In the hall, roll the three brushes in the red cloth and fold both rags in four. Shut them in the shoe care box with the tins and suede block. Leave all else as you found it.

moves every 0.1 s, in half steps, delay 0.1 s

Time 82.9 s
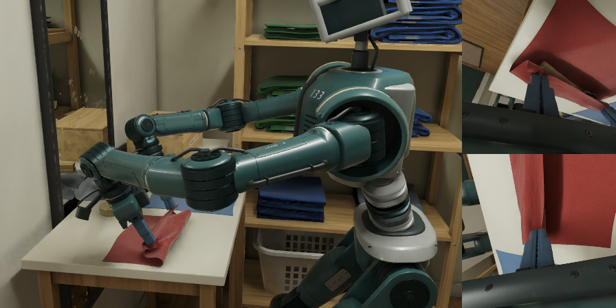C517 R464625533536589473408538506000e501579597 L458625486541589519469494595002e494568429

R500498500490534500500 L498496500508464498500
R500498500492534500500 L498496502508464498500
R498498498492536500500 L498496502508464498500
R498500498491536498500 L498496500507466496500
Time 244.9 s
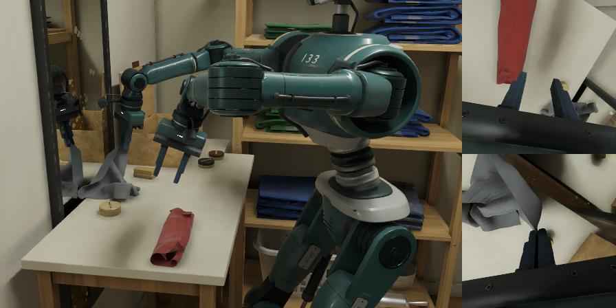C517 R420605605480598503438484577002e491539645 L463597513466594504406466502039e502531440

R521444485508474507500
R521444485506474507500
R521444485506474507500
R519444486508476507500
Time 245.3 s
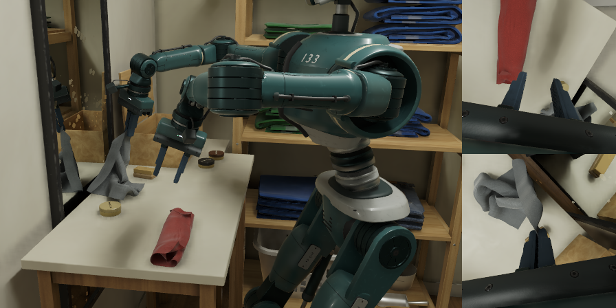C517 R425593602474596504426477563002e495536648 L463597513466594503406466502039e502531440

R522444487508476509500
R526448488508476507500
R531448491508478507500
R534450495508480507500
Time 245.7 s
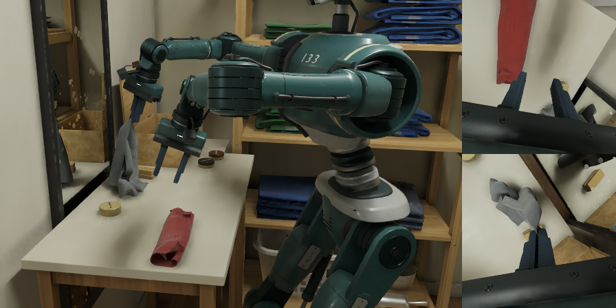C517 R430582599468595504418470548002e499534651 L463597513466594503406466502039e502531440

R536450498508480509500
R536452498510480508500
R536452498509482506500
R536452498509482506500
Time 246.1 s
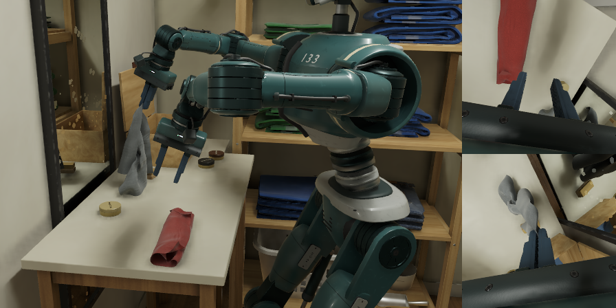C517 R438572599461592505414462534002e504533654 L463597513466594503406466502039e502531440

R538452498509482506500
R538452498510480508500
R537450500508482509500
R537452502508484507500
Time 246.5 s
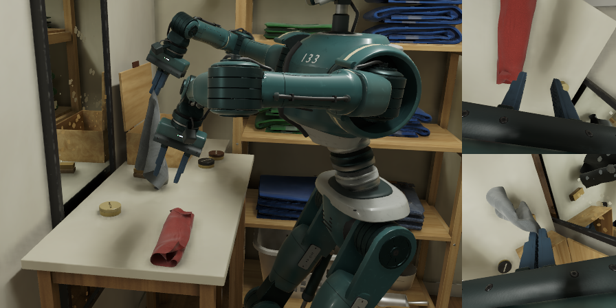C517 R446561599455589506413455519002e508532657 L463597513466594503406466502039e502531440

R540452504505488505500
R540454506505490505500
R537458509505494503500
R533464511503496503500
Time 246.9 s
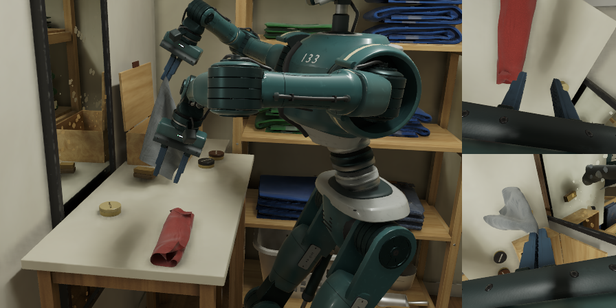C517 R454552600451587506413451511002e512531658 L463597513466594503406466502039e502531440

R524472509
R518482506
hold
R502498500
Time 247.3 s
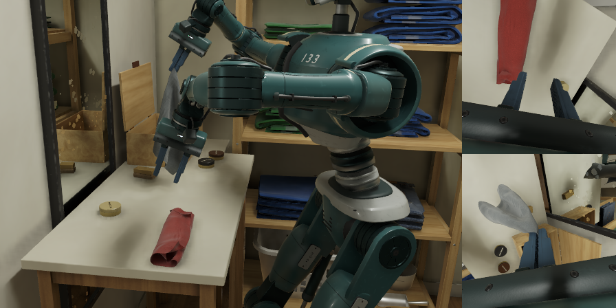C517 R458547601450587505414450510002e514531659 L463597513466594503406466502039e502531440

hold
hold
hold
hold
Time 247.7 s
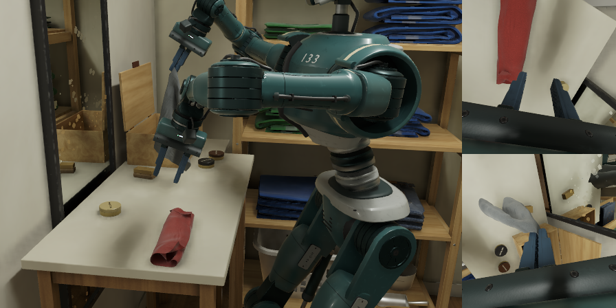C517 R458547601451587505414450510002e514531659 L463597513466594503406466502039e502531440

hold
hold
hold
hold
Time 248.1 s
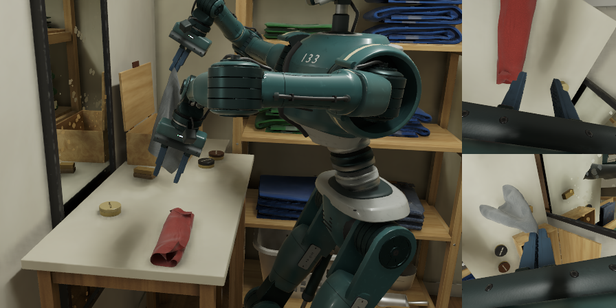C517 R458547601451587505414450510002e514531659 L463597513466594503406466502039e502531440

hold
hold
hold
hold
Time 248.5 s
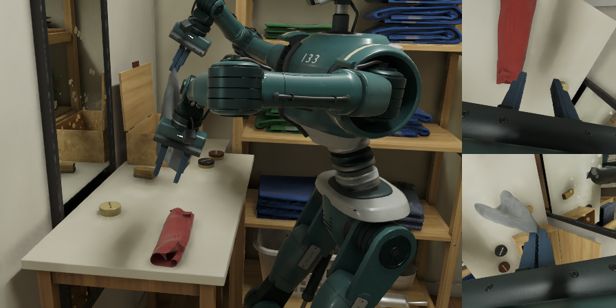C517 R458547601451587505414450510002e513531659 L463597513466594503406466502039e502531440

hold
hold
hold
hold
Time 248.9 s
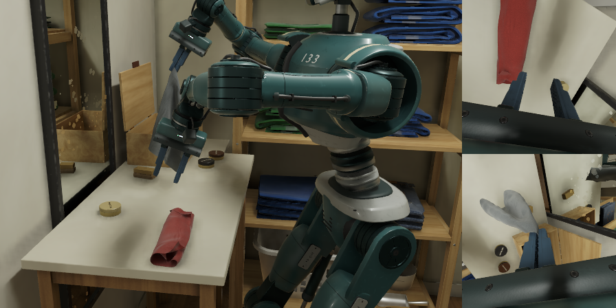C517 R458547601451587505414450510002e513531659 L463597513466594503406466502039e502531440

hold
hold
hold
hold
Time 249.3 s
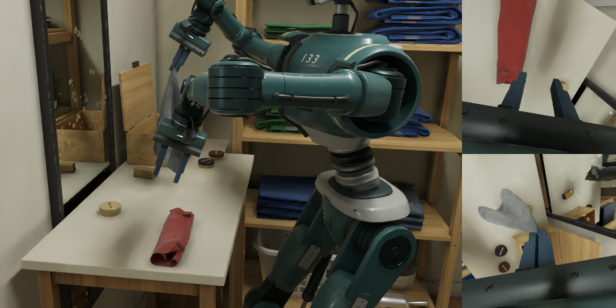C517 R458547601451587505414450510002e514531659 L463597513466594503406466502039e502531440

hold
hold
hold
hold
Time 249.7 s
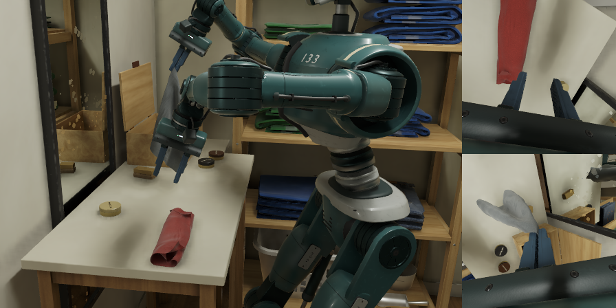C517 R458547601451587505414450510002e514531659 L463597513466594503406466502039e502531440

hold
hold
hold
hold
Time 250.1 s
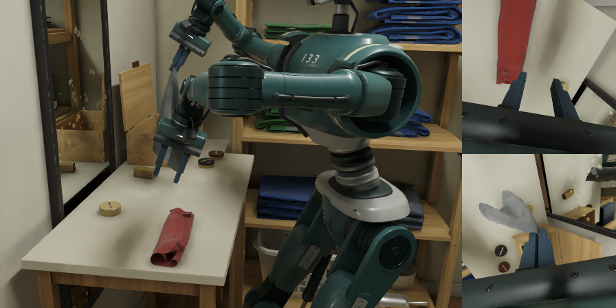C517 R458547601451587505414450510002e514531659 L463597513466594503406466502039e502531440

hold
hold
hold
hold
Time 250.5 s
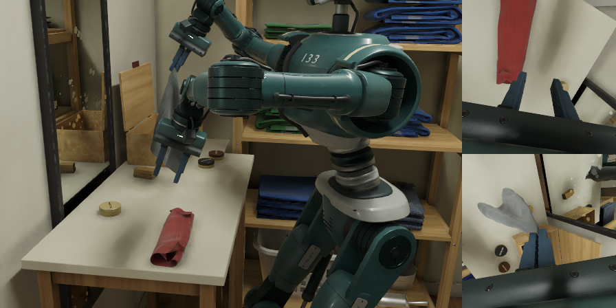C517 R458547601451587505414450510002e514531659 L463597513466594503406466502039e502531440

hold
hold
hold
hold
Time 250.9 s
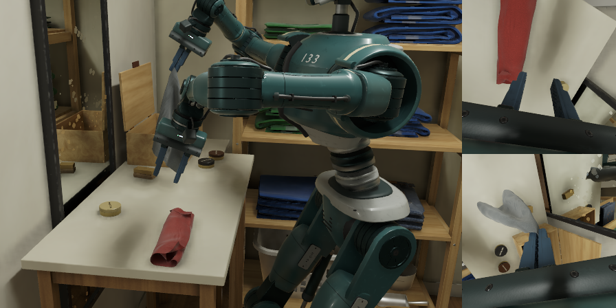C517 R458547601451587505414450510002e514531659 L463597513466594503406466502039e502531440

hold
hold
hold
hold
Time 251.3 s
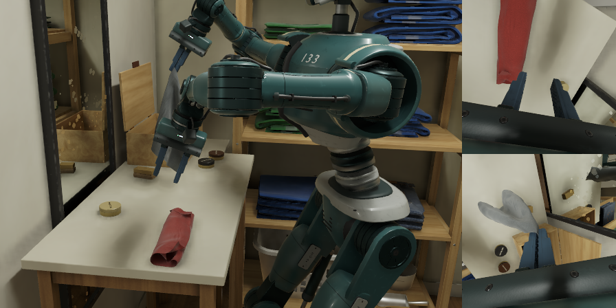C517 R458547601451587505414450510002e514531659 L463597513466594503406466502039e502531440

hold
hold
hold
hold
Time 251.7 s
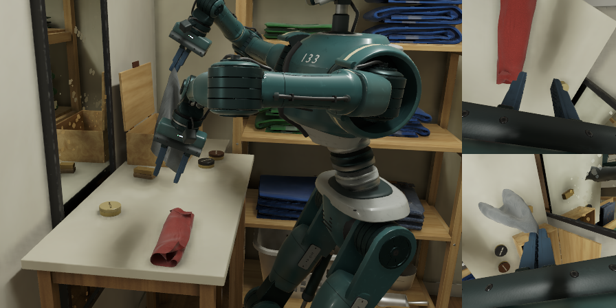C517 R458547601451587505414450510002e514531659 L463597513466594503406466502039e502531440

hold
hold
hold
hold
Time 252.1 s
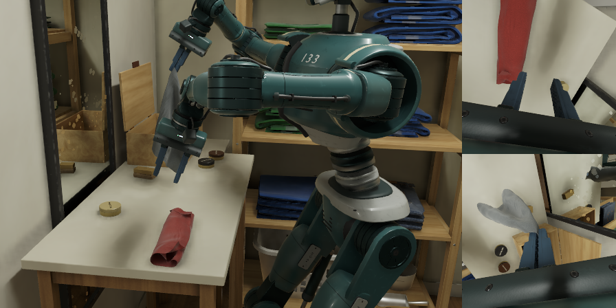C517 R458547601451587505414450510002e514531659 L463597513466594503406466502039e502531440

hold
hold
hold
hold
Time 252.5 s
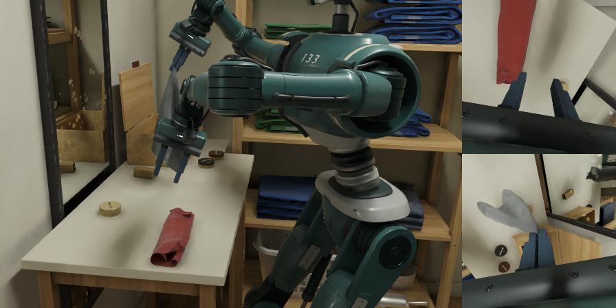C517 R458547601451587505414450510002e514531659 L463597513466594503406466502039e502531440

hold
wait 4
L500500502504500499500
R500500498500504502500 L499500506506500499500
R499500494498510502500 L498502511512500498500
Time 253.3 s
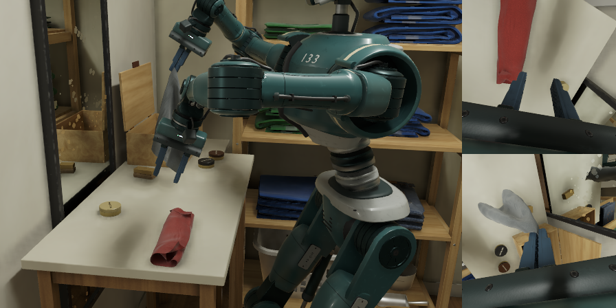C517 R458547601450587506414450510002e513531659 L463597513466594505406466501039e503532440

R496502491496514501500e491486494 L497504515517498494500
R496502489494516501500 L495504517521498493500
R498502488494518501500 L497504523525498495500
R498504488494520501500 L497504523527498494500
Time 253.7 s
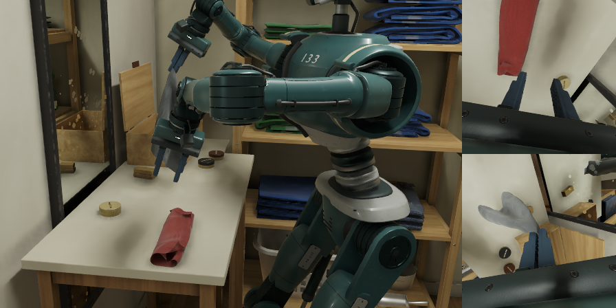C517 R457548599450586508416450521002e511529658 L463598516469594517405470496039e504536437

R498502488494520501500 L497504523527498492500
R498502488492520502500 L495504524525498493500
R498504488492520502500 L497504523525498493497
R498504488494520501500 L497504523527498494500
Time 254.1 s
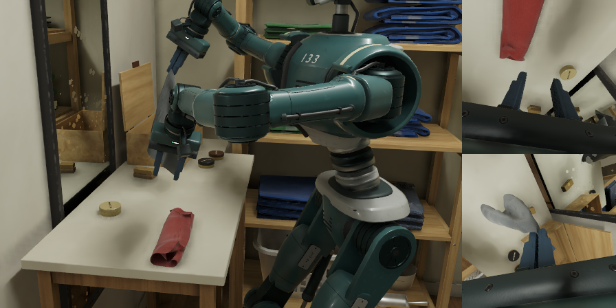C517 R457548597451587511420451535002e507527655 L462599521474590534404476490038e506542434

R498502488494520501500 L497504523527498494500
R497502486494520501500 L497504523527500492500
R496502489492520502500 L497504523527500492500
R496502489492520502500 L495504524525498493500
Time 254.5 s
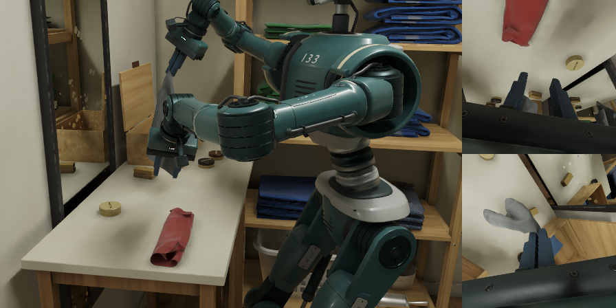C517 R456549594453587515427452549002e503525653 L461600526478583551402484485036e508549432

R498502488494520501500 L497504523525498495500
R498504488495520503500 L497504525526498497500
R498504488495522503500 L497506525528498496497
R497502486492522502500 L498506527528500498500
